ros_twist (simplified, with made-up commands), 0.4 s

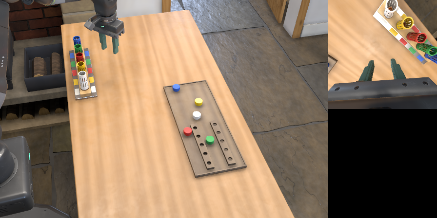R 518 329 133, 0 0 -100, -69 72 1, 41. Base. Camera 359 -895 1040, 20 68 -71, 96 -28 0

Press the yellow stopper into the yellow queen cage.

twist: {linear: {x: 0.176, y: -0.167, z: -0.043}, angular: {x: 0.00, y: 0.00, z: 0.00}}
gripper: {position: 0.041}
cmd_vel: {linear: {x: 0.000, y: 0.000}, angular: {z: 0.000}}
